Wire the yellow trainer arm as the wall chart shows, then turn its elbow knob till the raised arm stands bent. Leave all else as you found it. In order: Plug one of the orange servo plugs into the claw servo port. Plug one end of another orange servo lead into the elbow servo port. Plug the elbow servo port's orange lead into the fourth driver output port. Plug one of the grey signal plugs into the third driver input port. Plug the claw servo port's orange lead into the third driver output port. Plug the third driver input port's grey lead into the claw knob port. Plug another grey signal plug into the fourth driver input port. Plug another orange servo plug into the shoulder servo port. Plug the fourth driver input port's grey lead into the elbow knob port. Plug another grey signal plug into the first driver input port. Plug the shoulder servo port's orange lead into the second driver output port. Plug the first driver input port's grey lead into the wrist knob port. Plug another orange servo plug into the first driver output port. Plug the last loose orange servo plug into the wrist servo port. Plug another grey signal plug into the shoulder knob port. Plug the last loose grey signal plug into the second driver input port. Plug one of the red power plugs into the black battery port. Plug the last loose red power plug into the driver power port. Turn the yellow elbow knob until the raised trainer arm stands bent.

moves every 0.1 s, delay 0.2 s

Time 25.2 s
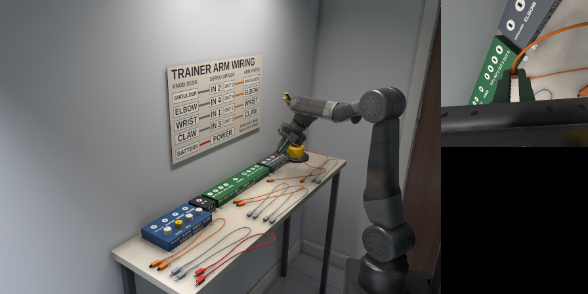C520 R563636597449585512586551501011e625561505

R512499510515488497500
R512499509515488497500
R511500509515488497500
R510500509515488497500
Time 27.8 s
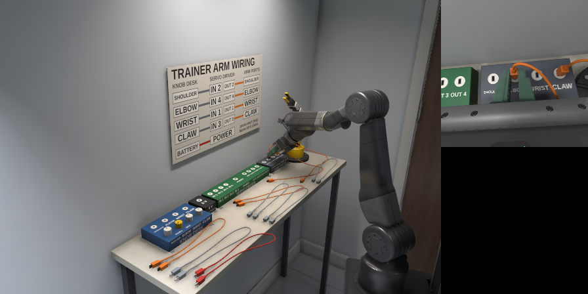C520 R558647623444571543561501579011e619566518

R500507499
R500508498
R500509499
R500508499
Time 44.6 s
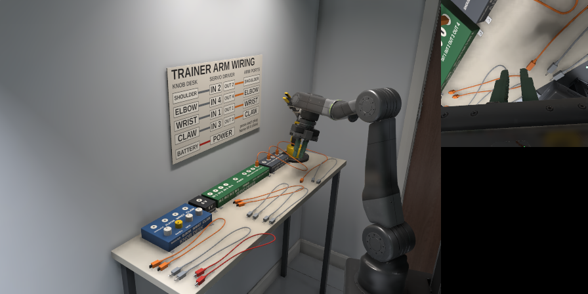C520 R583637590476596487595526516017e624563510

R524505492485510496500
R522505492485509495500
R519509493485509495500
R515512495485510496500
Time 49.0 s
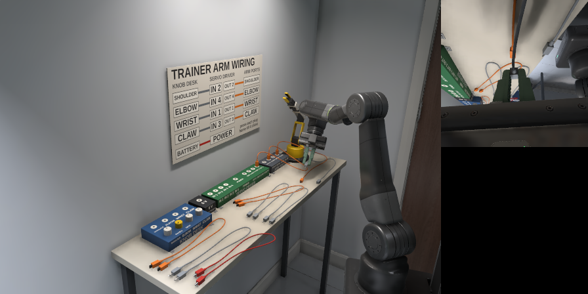C520 R592643588470582452593514466011e623569528

R468483495516490504500
R467485494516490503500
R467485493516490503500
R467485493515490503500
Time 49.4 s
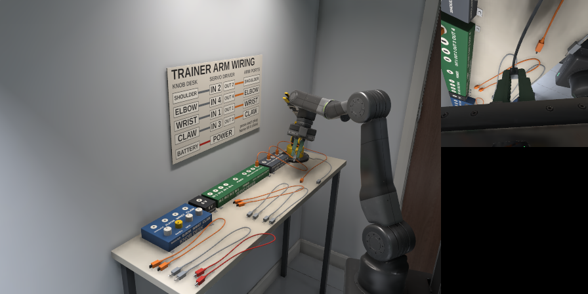C520 R580636588472589465596523483011e621566520

R467486492515490503500
R468491488515490504500
R470496484516490504500
R472500480516490503500
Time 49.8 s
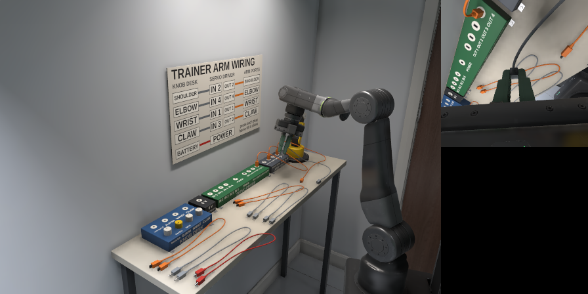C520 R565630585473594482596529504011e620563511

R472502477515490503500
R472504476515490504500
R472504476516490504500
R472504476516490503500
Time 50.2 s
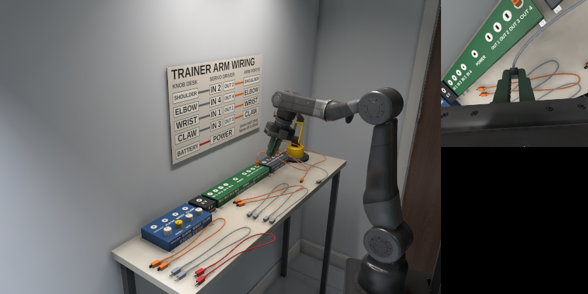C520 R551630576469595502591530528011e622561501

R473504476515490503500
R473504476515490503500
R473504475515489504500
R473505475515489504500
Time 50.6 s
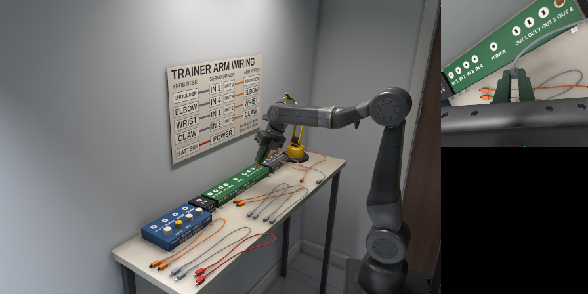C520 R538632565463591519584525548011e626560493

R474506476515490503500
R474506475515490503500
R474506475515490504500
R475505476515490504500
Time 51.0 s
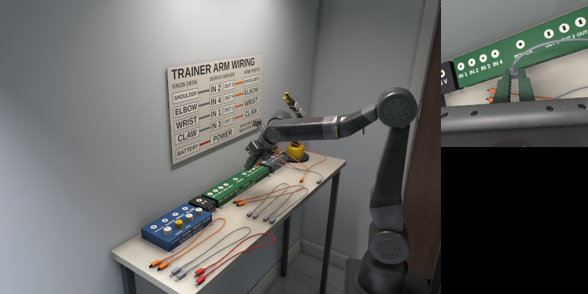C520 R527635555455583532574515565011e628559489

R475507478514490503500
R474512487511492502500
R474516499507495502500
R475516510
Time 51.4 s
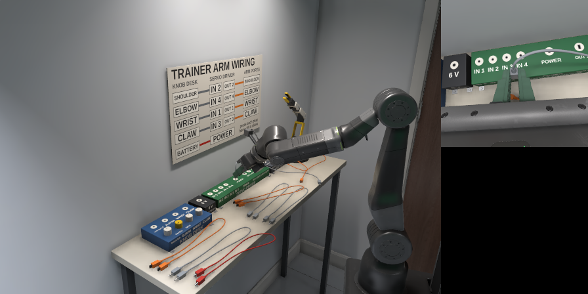C520 R515638545446573542563502577011e626559488

R478514516
R484509514
R490504509
R496500504
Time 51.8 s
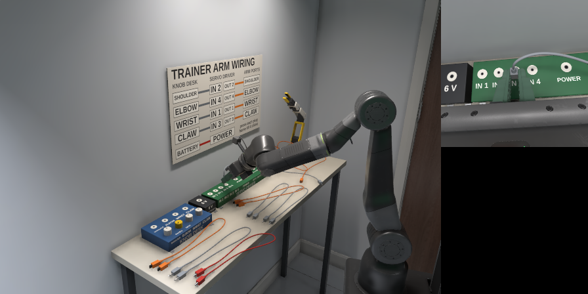C520 R506644548444571543561500579011e613562491

hold
hold
hold
hold
hold
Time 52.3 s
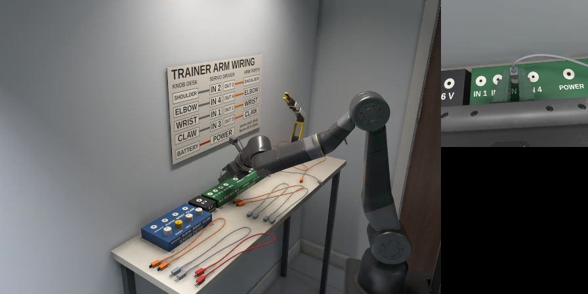C520 R503645551444570543561500579011e610563492

hold
R501499501
hold
R501500500
hold
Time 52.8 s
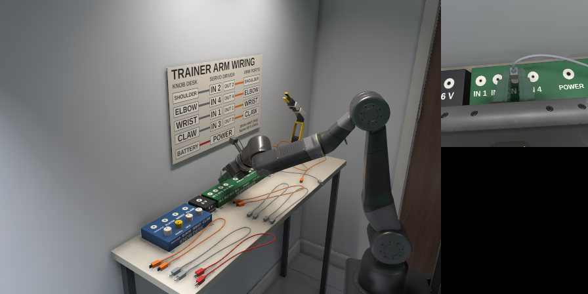C520 R503645551444570543561500579011e610563492

hold
R500501499
R500503499
R500504499
R500504500
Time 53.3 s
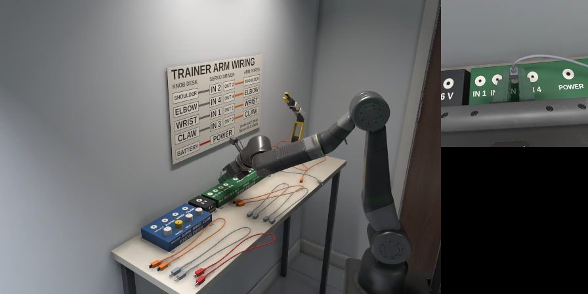C520 R503645551444570543561500579011e610563492

R500506500
R501509500
R501512499
R501512499
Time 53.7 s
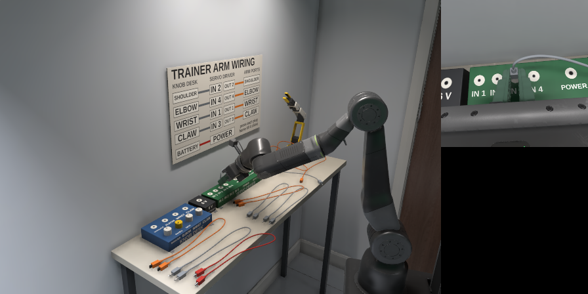C520 R502647551444570543561500579011e609563493

R501510499
hold
R501503499
R501499499
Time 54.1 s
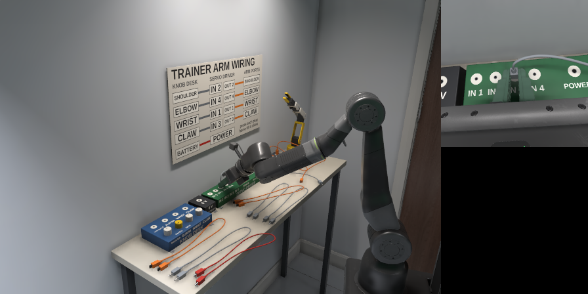C520 R502650551443569544561500579011e607563493

hold
hold
R501499499500500500514
R501499499500500500506
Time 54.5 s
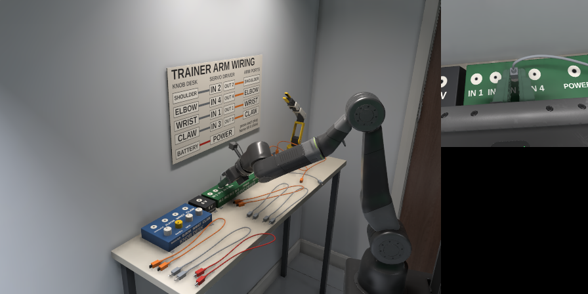C520 R502650551444570544561500579011e607563493

hold
hold
R501499500
hold
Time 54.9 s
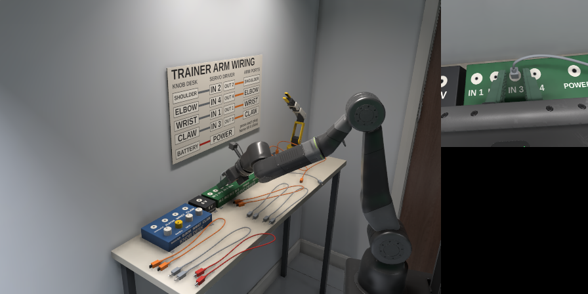C520 R502650551444570544561500579023e607563493

hold
hold
R505495497
R509489494499500500500
R516481492497502500500
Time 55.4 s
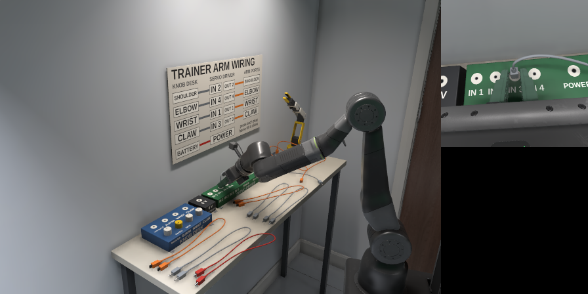C520 R503650551444570544561500579017e608563493

R522476491494504499504
R525475491490506497500
R526476493486508495500
R527479496484509495500
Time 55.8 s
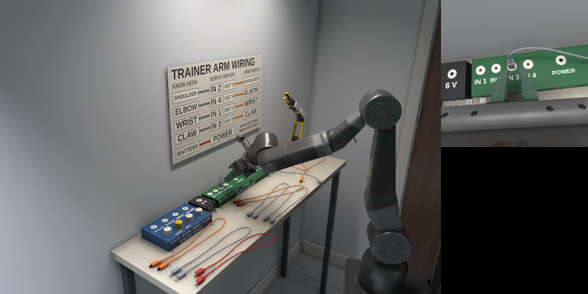C520 R509643548445572542564503577017e617561490

R528483500484510495500
R529490506484510495500
R530497511484509495500
R532502514485509495500
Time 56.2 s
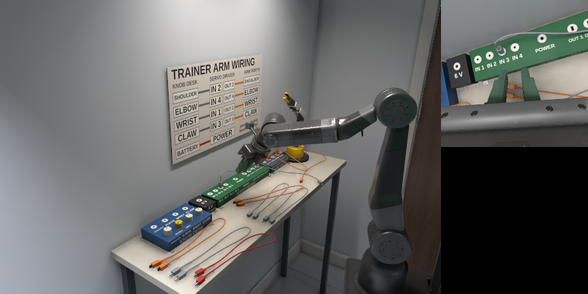C520 R522633546456585529575516564021e626559488

R532504516485510495500
R532505517484510495500
R532505517484510495500
R532504517485509495500
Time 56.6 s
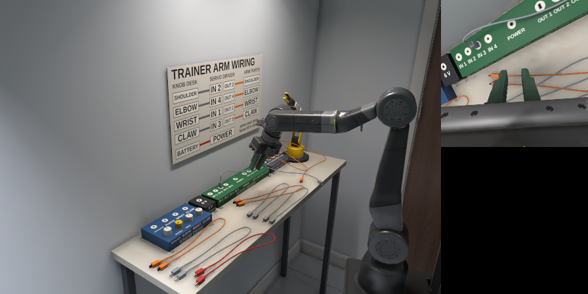C520 R536634553465593514584524548021e628559489

R532504516485509495500
R531505516485510495500
R531505516485510495500
R532505516485509495500
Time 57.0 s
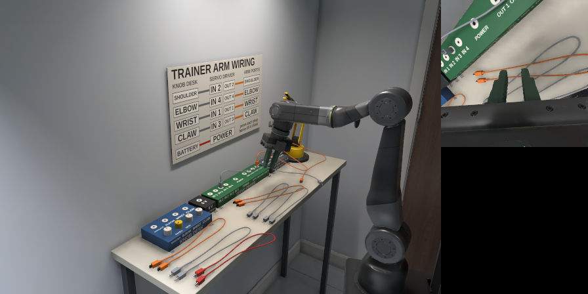C520 R550636560473596496592527529021e626560494

R532504516484509496500
R531504516484509496500
R531504516485509495500
R531505516485509495500
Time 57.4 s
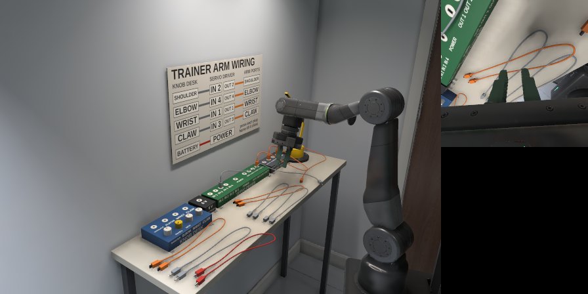C520 R563638567477594477596526509021e623561501

R532505516485510495500
R530506515485510495500
R528508515485509495500
R523515515484509495500
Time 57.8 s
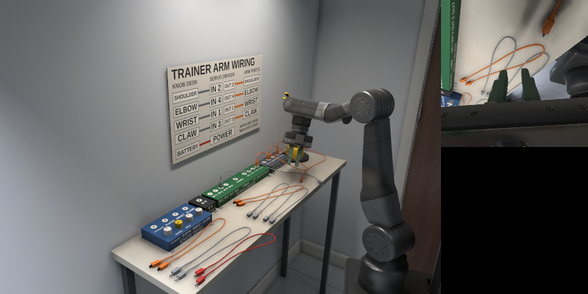C520 R577640575478589459598519490021e621564513

R519520515485509496500
R515523514486509496500
R512523513487508496500
R508519510490506497500
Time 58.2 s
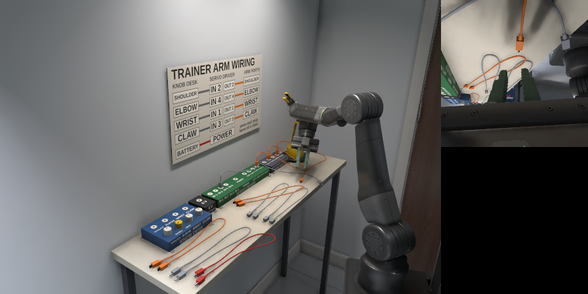C520 R587648582477578442596508473021e619569528

R505512505494504498500
R502504501497501499500
R501501500
hold
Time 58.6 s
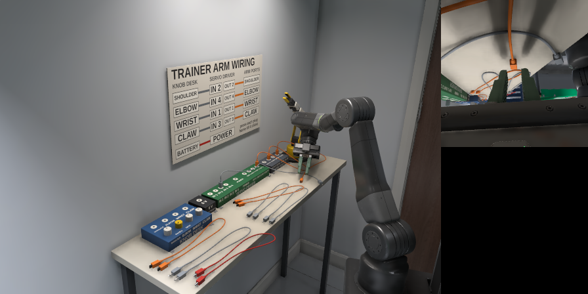C520 R589655586475571434594501465021e618575539

hold
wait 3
R500499498
hold
hold
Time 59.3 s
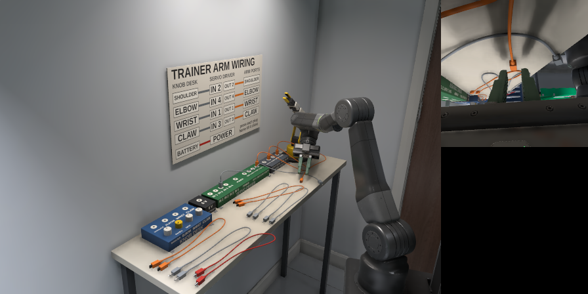C520 R590655586475571434594500465021e618576540

hold
R499502498
R498505495500501500500
R497509492
R496510491
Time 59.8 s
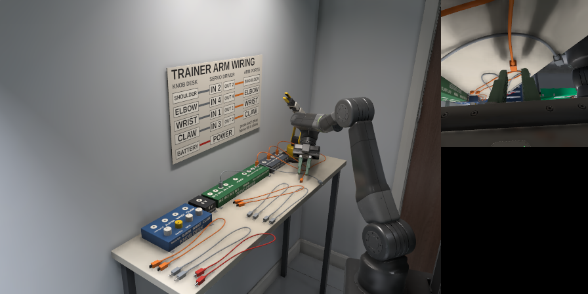C520 R589656585475571434594500465021e618576540

R497508492
R498505494
hold
hold
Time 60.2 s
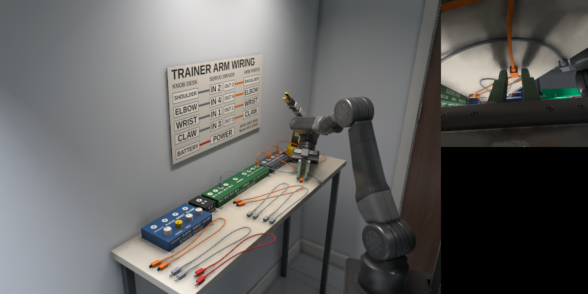C520 R588660582475571434593500464021e617575539

R501499499500500500479
hold
hold
hold
hold
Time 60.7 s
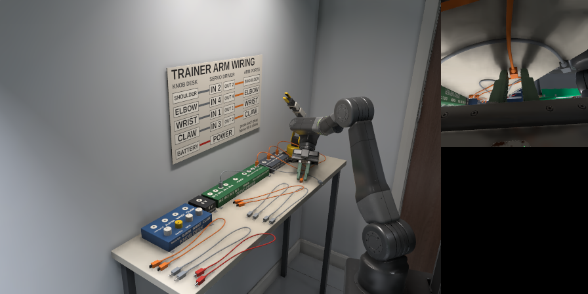C520 R588660582475571434593500464019e617575539

hold
R499493500501499500500
R498487500503498501500
R496483501507496502500
R494482502511494503500
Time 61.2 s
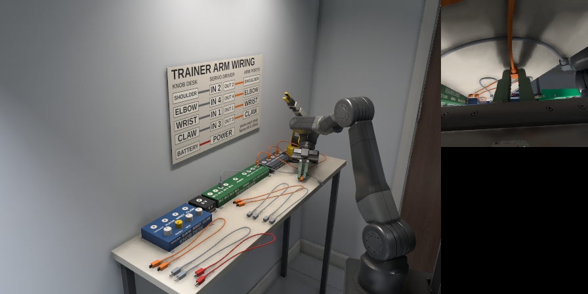C520 R588658582475571434594500465011e617575539

R492483503514492504500
R491484504515490504500
R491485504516490504500
R491486504516490505500
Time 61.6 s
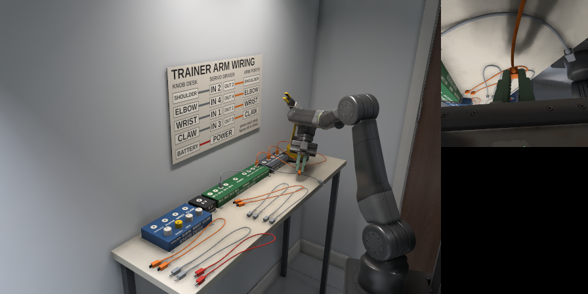C520 R585651584478580445597510476011e618571532

R491486504516491505500
R491486505516491505500
R491485505516490504500
R491485504516490504500
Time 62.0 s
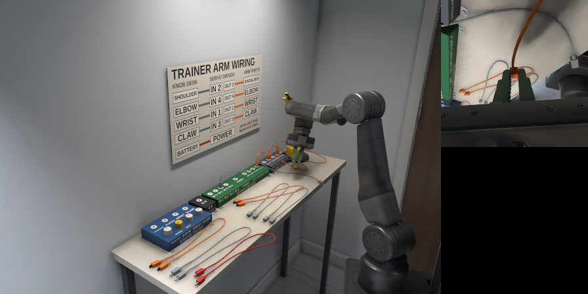C520 R581646586479589460598519492011e619567523

R490486504516491505500
R490486504516491505500
R489488502516490504500
R488491501516490504500
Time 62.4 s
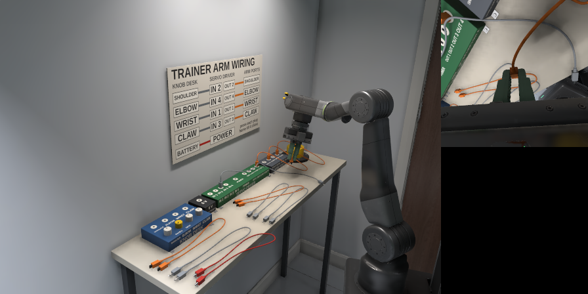C520 R577640588477595479596526512011e621564514

R486494498516490505500
R484497496516491505500
R483499495516491505500
R483499496516490505500
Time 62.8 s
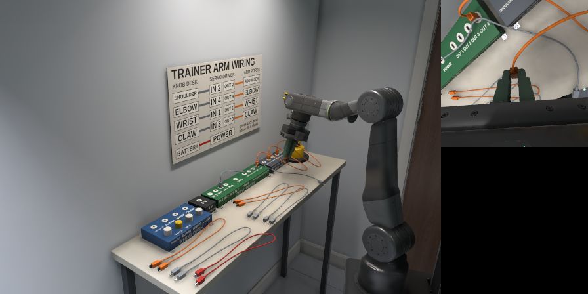C520 R570636589472596500590526535011e623562506

R483499496516490505500
R483499496516490504500
R483500496516491504500
R483501497516491505500
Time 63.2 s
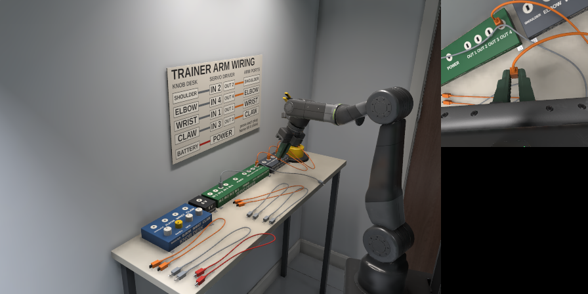C520 R564636587465592516583523551011e627560498

R484503499516490505500
R484505501516490505500
R484505502516491505500
R483506503515491504500
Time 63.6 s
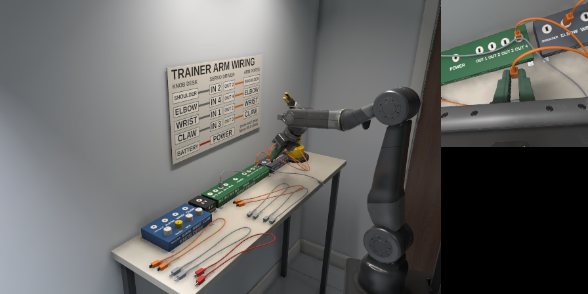C520 R555637587454582533571512569011e630559493

R481511507511493503500
R479516512507495502500
R477516516504498502500
R477514516
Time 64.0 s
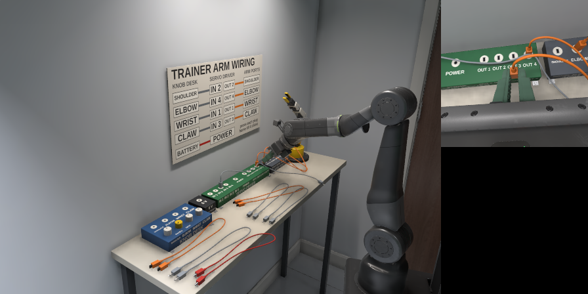C520 R547641589445572542562501578011e628560494

R483509512
R489504508
R495501504
hold
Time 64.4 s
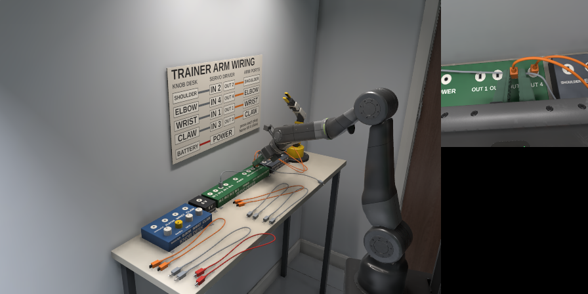C520 R539646595444571543561500579011e619562502

hold
R501499499
R501498499
R500493500
R499488501
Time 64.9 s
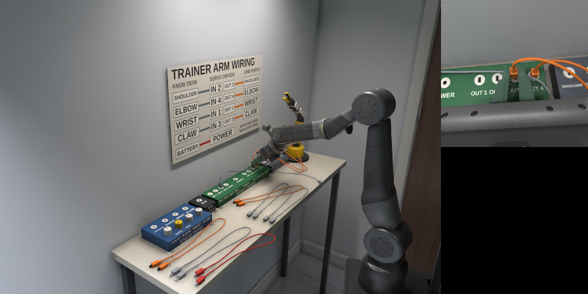C520 R538647596444570543561500579011e618562503

R499486501
R499487500
R499491500
hold
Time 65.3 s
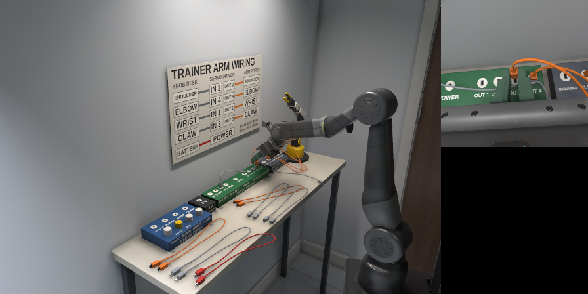C520 R537643597444571543561500579011e619562502

hold
hold
hold
R498504501
R496508502
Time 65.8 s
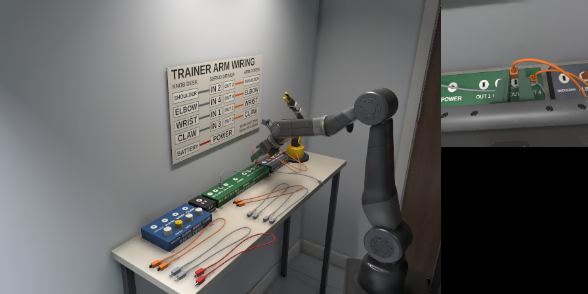C520 R537641597444570543561500579011e619562502

R498512501
R501513499
R504509497
R506503495
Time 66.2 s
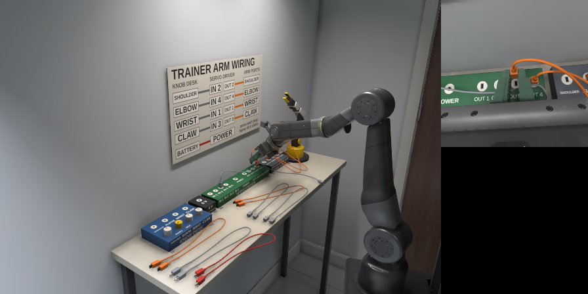C520 R536644598444571543561500579011e617562504

R505500496
hold
hold
hold
